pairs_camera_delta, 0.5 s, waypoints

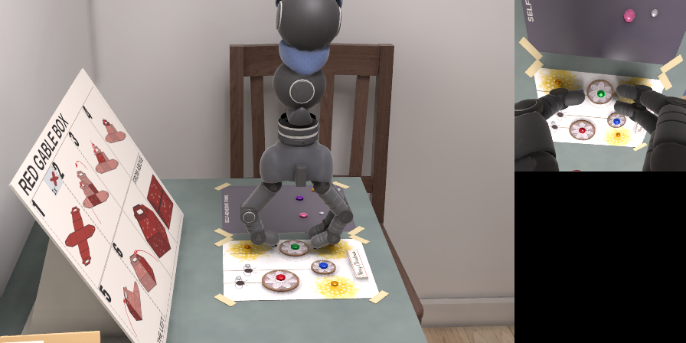R 59 112 1215, -1 91 42, 100 -3 8, 46, tips 0 -35 159, 15 34 160, -15 34 160. Base. Camera 1426, 1 -91 -42

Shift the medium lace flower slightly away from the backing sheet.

position x=+0 y=+11 z=+5 grip=-1 thumb thumb_x=+0 thumb_y=+1 thumb_z=+0 index index_x=+0 index_y=-2 index_z=+0 middle middle_x=+0 middle_y=-2 middle_z=+0 | base forward=+0 left=+0 turn_left=+0.0
